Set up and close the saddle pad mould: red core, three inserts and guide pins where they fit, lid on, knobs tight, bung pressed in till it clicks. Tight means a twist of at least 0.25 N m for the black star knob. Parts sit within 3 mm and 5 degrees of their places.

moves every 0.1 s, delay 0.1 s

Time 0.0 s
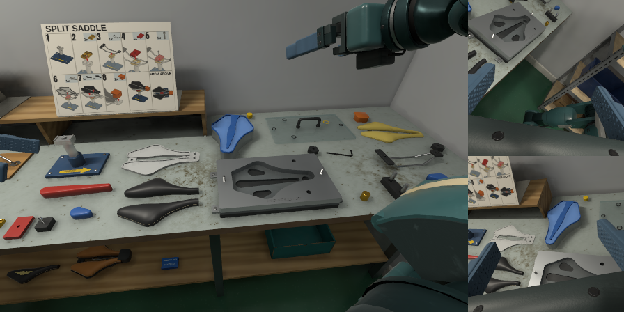C539 R535527358458543580590508543110e620531281 L429548308586541530545467417110e380571233 E469539

hold
E510503
E535509
E568517
E594524
E601526
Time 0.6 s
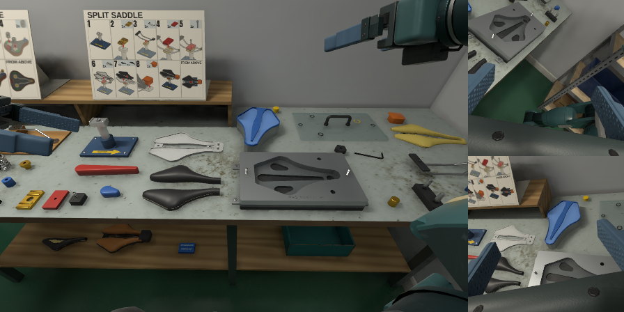C543 R563525347477543587597508522110e628530253 L448547322590541510525467409110e384569260 E482542

E587522
E556514
hold
hold
hold
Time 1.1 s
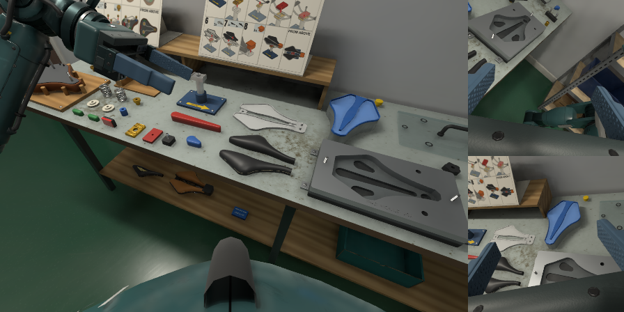C547 R595524323504543590599508492110e629528214 L478545334589541482497467406110e398568294 E500547

hold
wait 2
B501501500
B508505500
B521511500
B535518500
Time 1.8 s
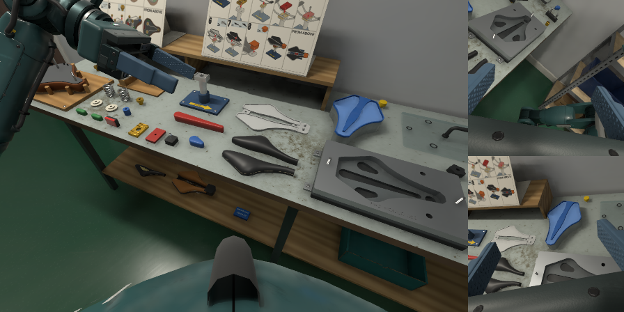C547 R595524323504543590599508491110e629528214 L479545334589542482496467406110e397568295 E500547

B542522500
B541522500
B532518500
B518510500
B507505499
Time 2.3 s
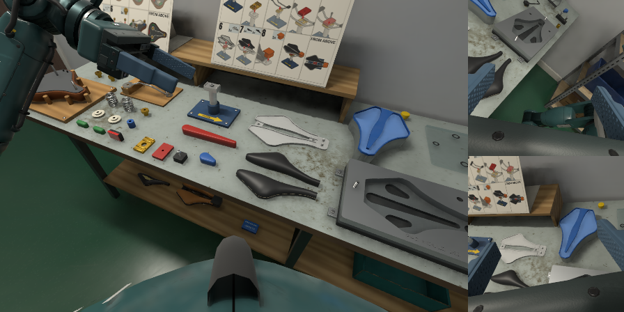C547 R595524323505544590599507491110e630528213 L479545334589541482496467406110e398568293 E500547

B504506495
B509513489
B516520483
B521526479
B524530476
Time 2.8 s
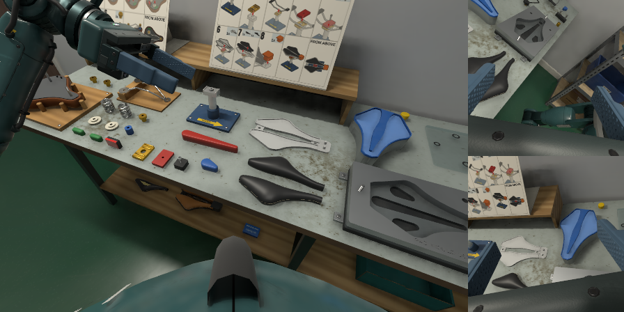C547 R595524323504543590599508491110e629528213 L479545334589541482496467406110e398568294 E500547

B526533474
B527533474
B526532475
B523528477
B519523481
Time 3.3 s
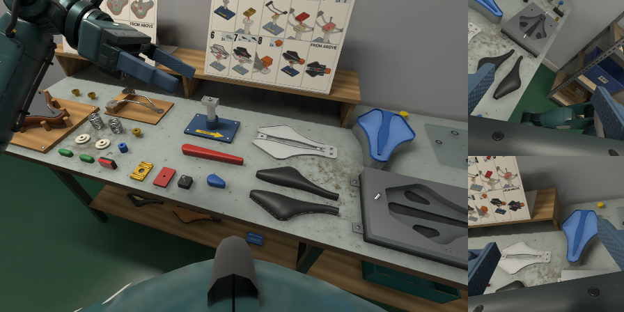C547 R595524323504543590599508491110e629528213 L479545334589541482496467406110e398568294 E500547

B515518485
B509511491
hold
hold
hold
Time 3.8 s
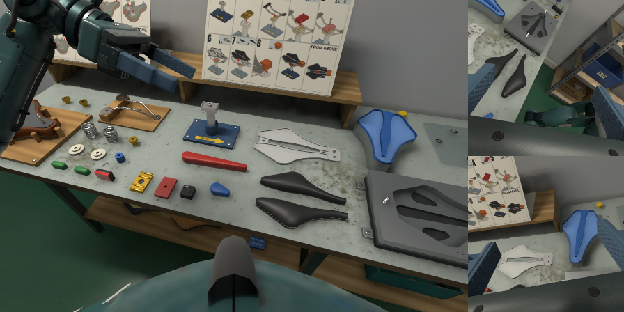C547 R595524323504543590599508491110e629528214 L479545334589541482496467406110e398568294 E500547

hold
hold
hold
hold
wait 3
R500498502501500500500
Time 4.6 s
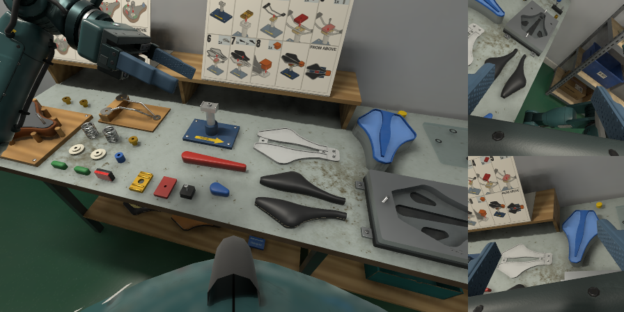C547 R595524323504543590599508491110e629528214 L479545334589541482496467406110e398568294 E500547

R499496506503500500500
R498494509505499501500
R498491512507499501500
R497488515509499502500
R494486518510498502500
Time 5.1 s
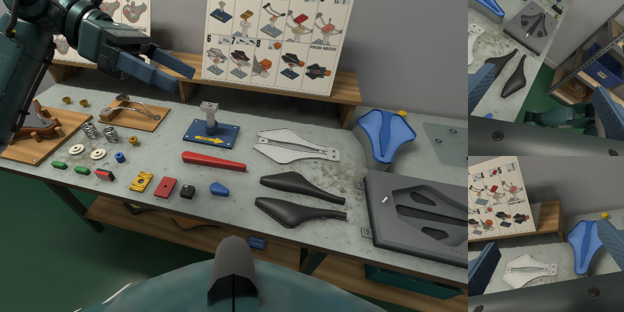C547 R594520328503534594599510494110e630529217 L479545334589541482496467406110e398568294 E500547

R492483520512497502500
R489481522514496503500e504502516
R486480522515494503500e503502518
R483479521515492503500e503505521
R479479521516491503500e503506523
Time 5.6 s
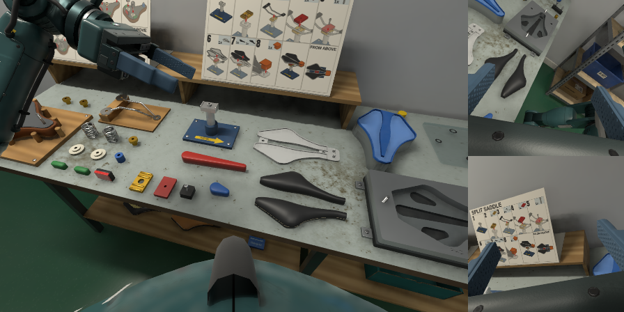C547 R588510339492509599599515506110e632531227 L479545334589541482496467406110e398568294 E500547

R475481519516489503500
R470483517516487503500
R467485514516485503500
R462489510515483502500
R458494506513482501500
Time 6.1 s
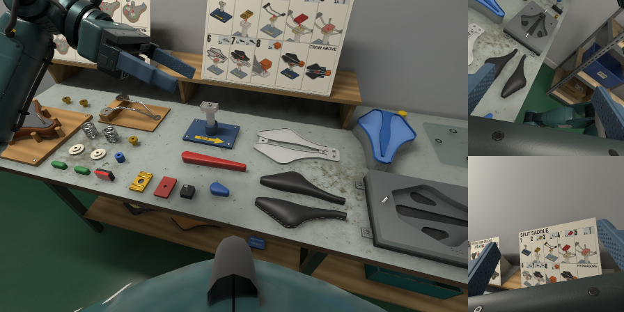C547 R571501348468480593593514535110e633537242 L479545334589541482496467406110e398568294 E500547

R456500503512480499500
R453506499510479498500
R452513496508478497500
R450520493506477495500
R451528491504478492500e491518525
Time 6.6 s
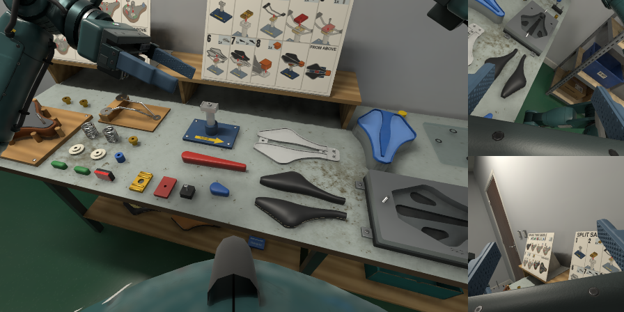C547 R546507348434469569572502570110e630547257 L479545334589541482496467406110e398568294 E500547

R452535488502478490500e489518525
R451546487499478488500e487524525
R455550488498480487500e486525523
R461551488497483486500e485522520
R465554487496485484500e485521518
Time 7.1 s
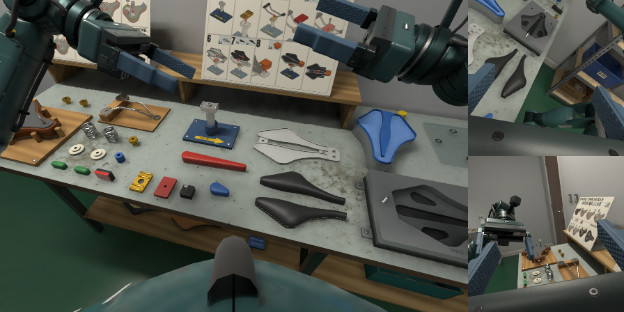C547 R521530341409487539540491591110e623559270 L479545334589541482496467406110e398568294 E500547

R469557489494487483500e485521516
R473558491494490483500e483521515
R477556492494492483500e483520513
R481554493494494483500e483519511
R485551495494496483500e484517510
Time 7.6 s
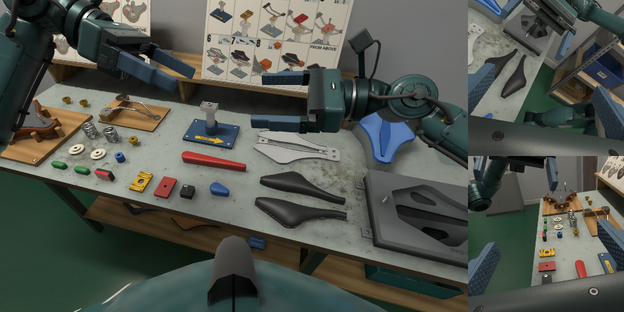C547 R507560336404520521520493598110e614570277 L479545334589541482496467406110e398568294 E500547

R487547496494497484500e484516509
R490543498494498485500e485515508
R493539499495500487500e486513506
R495534499496501488500e488512504
R496529499496501489500e489510504
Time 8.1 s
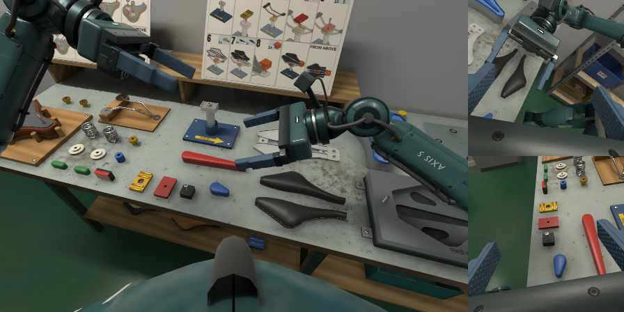C547 R502583335412546516517498599110e606578281 L479545334589541482496467406110e398568294 E500547

R497524500497501491500e490508503
R498519500498501493500e492506502
R499514500498501494500e494506501
R500509500499501496500
R500504500
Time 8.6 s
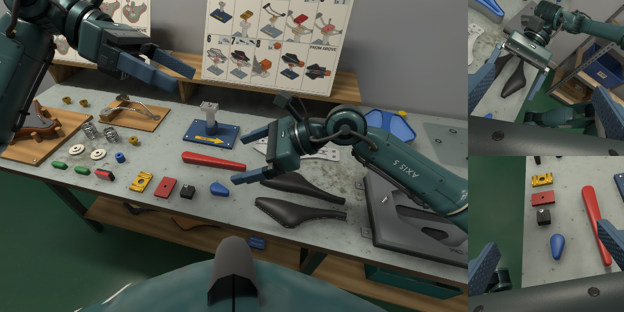C547 R501593335419557515518500598110e602582282 L479545334589541482496467406110e398568294 E500547

hold
R500500500
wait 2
R496507501500500500460
R491514502500500500460
R486522502499500500460
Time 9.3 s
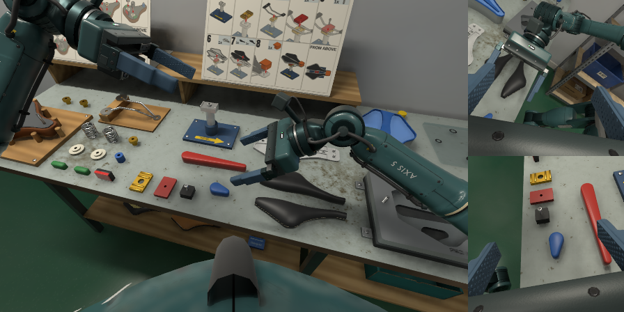C547 R500595335419557515518500598106e601583282 L479545334589541482496467406110e398568294 E500547

R483527503500501500460
R482530503500501500466
R483529504
R486523503
R489518502
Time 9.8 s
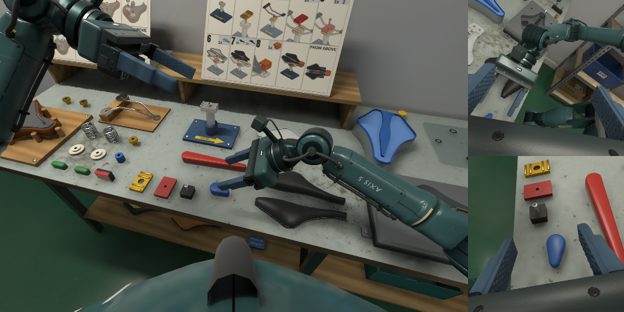C547 R491610337420557515519500598061e593590282 L479545334589541482496467406110e398568294 E500547

R494509501
hold
R500500500
hold
R500501500
R499504501
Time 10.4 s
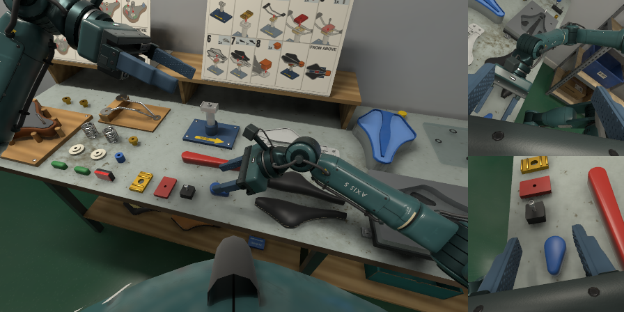C547 R489613337420557516519500598058e592591282 L479545334589541482496467406110e398568294 E500547

R498508503
R496512504
R495515504
R495517503
R495517502
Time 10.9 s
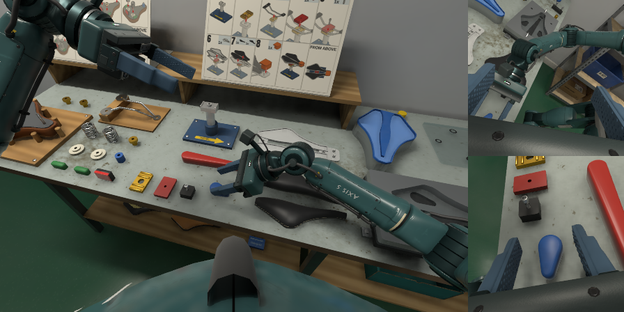C547 R487620339420557515519500598058e588593282 L479545334589541482496467406110e398568294 E500547

R495514501
R496510501500500500500
R498505501
hold
hold
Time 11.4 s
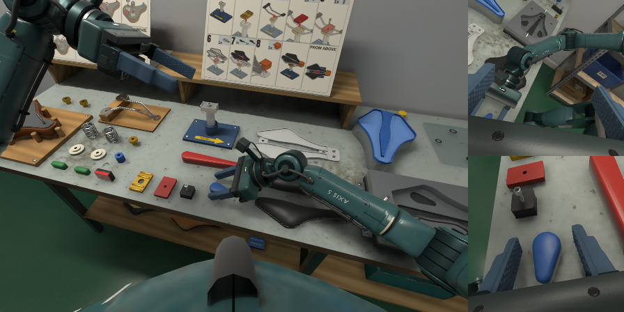C547 R485625340420557515519500598058e586594282 L479545334589541482496467406110e398568294 E500547

R500500500500500500460
R500500500500500500460
R500500500500500500460
R500500499500500500460
R500500500500500500465
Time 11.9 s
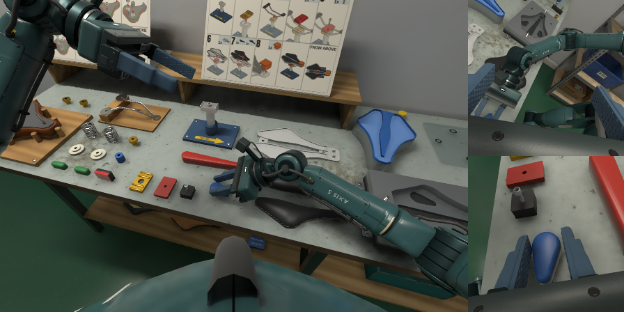C547 R485625339420557515519500598031e586594282 L479545334589541482496467406110e398568294 E500547

R500500500
hold
hold
R501492500 L502509503502501500460
R502483500 L504520508503502501460
R510477500 L507532512504503502460
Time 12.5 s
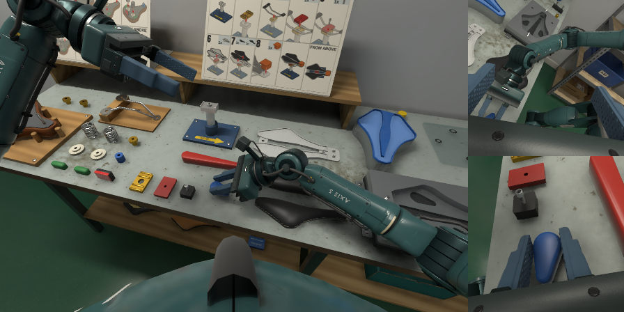C547 R486621339420558515519500598031e587593283 L480549336589542482495469405102e399569294 E500547

R519475500 L509540515506504502460
R531475500 L511549519508505502460
R538477500 L511554521509505502463
R538481501 L512556522509505503500
R533484500500499500500 L512556522509505503500
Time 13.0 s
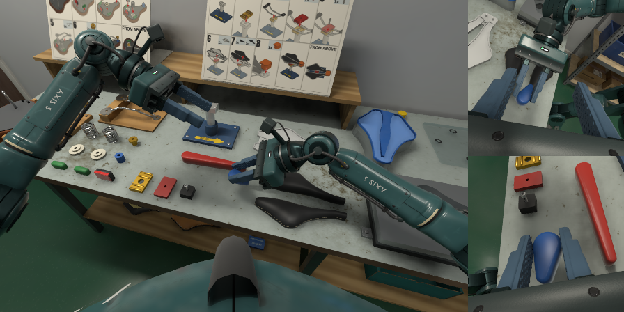C547 R502609340420557516519500598031e600586279 L485575346585549480487482402057e406576295 E500547

R526487500 L512557522509506503500
R519490500 L512556522510506503500
R510495501 L511550520509505503500
L509544517508504502500
R500500500 L507534514506503502500
